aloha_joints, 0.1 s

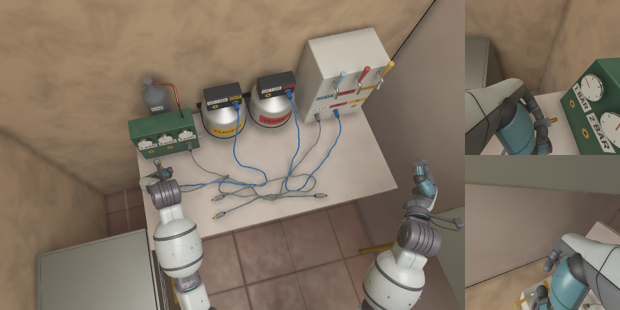R joints 17 -24 -5 126 -31 -57 139, 697 -123 358, 95 19 25, 31 -61 -73, 17, tips 24 32 133, 25 85 136, 9 54 93. L joints 24 35 20 88 14 -85 103, 659 724 110, 65 -17 -74, 25 -88 41, 3, tips 26 -41 133, 27 -72 136, 9 -56 78. Torso joints 560. Base. Camera 311 420 1243, 36 3 -93, 9 -100 0
[0.412, 0.608, 0.357, 1.543, 0.236, -1.477, 1.791, 0.03, 0.026, -0.041, 0.133, 0.027, -0.072, 0.136, 0.009, -0.056, 0.078, 0.305, -0.414, -0.091, 2.197, -0.543, -0.995, 2.422, 0.14, 0.024, 0.032, 0.133, 0.025, 0.085, 0.136, 0.009, 0.054, 0.093, 0.560, 0.000, 0.000, 0.000]

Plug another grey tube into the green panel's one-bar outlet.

[0.482, 0.605, 0.338, 1.387, 0.177, -1.416, 1.827, 0.00, 0.030, -0.064, 0.120, 0.031, -0.052, 0.123, 0.009, -0.056, 0.079, 0.305, -0.413, -0.091, 2.196, -0.543, -0.994, 2.423, 0.14, 0.024, 0.032, 0.133, 0.025, 0.085, 0.136, 0.009, 0.054, 0.092, 0.560, 0.000, 0.000, 0.000]
